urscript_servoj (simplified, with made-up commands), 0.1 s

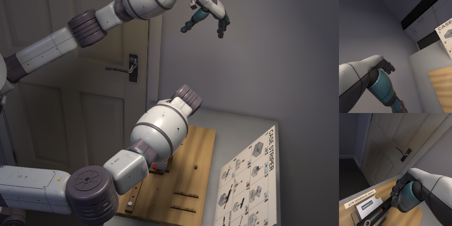R joints 139 29 -95 80 130 -68 -52, 786 22 162, -1 2 -100, -14 99 2, 4, tips 21 45 153, 34 69 154, 9 70 154. L joints 149 12 -67 38 53 -105 9, 939 194 478, -16 34 -93, -99 -4 15, 119, tips 21 14 152, 30 -130 154, 6 -130 154. Torso joints 295. Base. Camera 548 -1090 1157, 17 76 -63, 98 -17 6
right: servoj([2.4190, 0.5109, -1.6538, 1.4040, 2.2747, -1.1887, -0.9015])
right: rq_move(247)
right: set_thumb([0.021, 0.045, 0.153])
right: set_index([0.034, 0.069, 0.154])
right: set_middle([0.009, 0.070, 0.154])
left: servoj([2.6056, 0.2041, -1.1611, 0.6548, 0.9191, -1.8370, 0.1609])
left: rq_move(0)
left: set_thumb([0.021, 0.014, 0.152])
left: set_index([0.030, -0.130, 0.154])
left: set_middle([0.006, -0.130, 0.154])
set_torso([0.295])
set_base([0.000, 0.000, 0.0000])

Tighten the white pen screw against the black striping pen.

right: servoj([2.5257, 0.5840, -1.7819, 1.5799, 2.1316, -0.9128, -0.4568])
right: rq_move(255)
right: set_thumb([0.022, 0.055, 0.150])
right: set_index([0.033, 0.064, 0.153])
right: set_middle([0.008, 0.065, 0.152])
left: servoj([2.6086, 0.2019, -1.1614, 0.6486, 0.9187, -1.8359, 0.1576])
left: set_thumb([0.021, 0.013, 0.152])
set_torso([0.293])
set_base([0.000, 0.000, -0.0001])
